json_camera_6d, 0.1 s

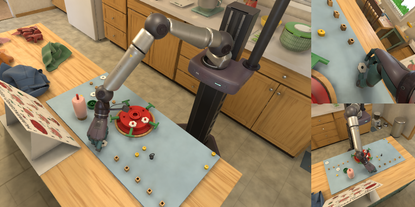R -240 184 960, -9 70 71, -17 69 -71, 29, tips 16 16 107, 16 78 107, 6 43 74, -10 41 66, -21 39 59. Base. Camera 843, 9 -70 -71
{"arm": {"position": [-0.240, 0.184, 0.960], "rotation": [0.981, 0.184, -0.063, -0.174, 0.686, -0.706], "gripper": 0.029, "thumb": [0.016, 0.016, 0.107], "index": [0.016, 0.078, 0.107], "middle": [0.006, 0.043, 0.074], "ring": [-0.010, 0.041, 0.066], "little": [-0.021, 0.039, 0.059]}, "base": [0.000, 0.000, 0.000]}

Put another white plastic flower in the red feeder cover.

{"arm": {"position": [-0.241, 0.190, 0.966], "rotation": [0.981, 0.184, -0.062, -0.173, 0.686, -0.706], "gripper": 0.029, "thumb": [0.016, 0.016, 0.107], "index": [0.016, 0.078, 0.107], "middle": [0.006, 0.043, 0.074], "ring": [-0.010, 0.041, 0.066], "little": [-0.020, 0.039, 0.059]}, "base": [0.000, 0.000, 0.000]}
